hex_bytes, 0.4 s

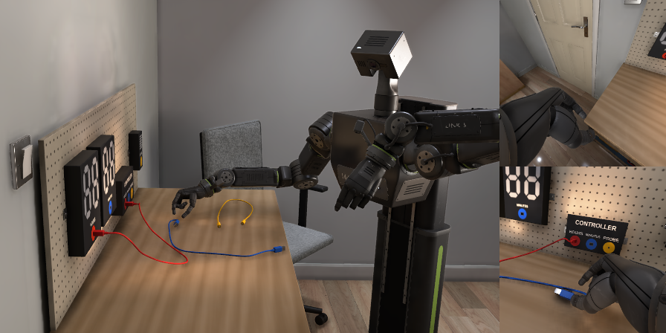R -219 618 1805, -30 76 -57, -94 -33 5, 10, tips 13 23 104, 13 55 105, 5 37 62, -8 34 56, -18 33 50. L 210 373 1186, -31 84 45, 50 -26 83, 13, tips 12 -21 104, 13 -57 105, 6 -36 62, -8 -34 55, -18 -32 50. Base. Camera 654, 1 24 97, 100 -3 0

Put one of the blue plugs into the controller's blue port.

7EA7FE8EE800800800DF5800800800800800800800800800800800800800800800800800800800800800D7B800800800800800800800800800800800800800800800800800800
